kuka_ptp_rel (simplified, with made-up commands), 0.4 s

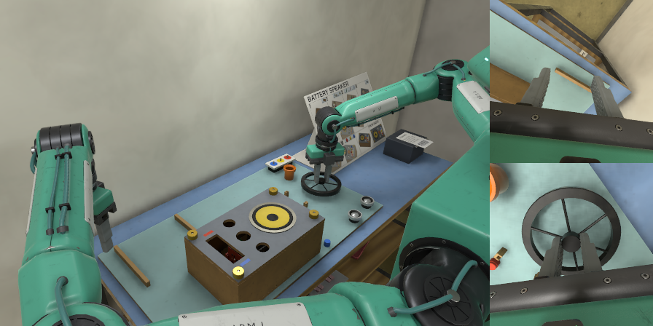R joints 108 48 -119 107 -83 71 87, 564 -262 55, 0 0 -100, -54 -84 0, 24. L joints 110 63 -100 88 99 -99 -42, 603 463 222, 0 -1 -100, 92 40 0, 56. Torso joints 545. Base. Camera 15 618 716, 62 -59 -51, -69 -72 0

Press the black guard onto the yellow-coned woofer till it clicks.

R: PTP_REL {A1 5.77, A2 -3.59, A3 3.64, A4 1.71, A5 6.17, A6 5.17, A7 4.00}
R: GRIP(0.0)
L: PTP_REL {A1 -0.08, A2 -0.04, A3 -0.03, A4 -0.06, A5 -0.03, A6 0.08, A7 -0.03}
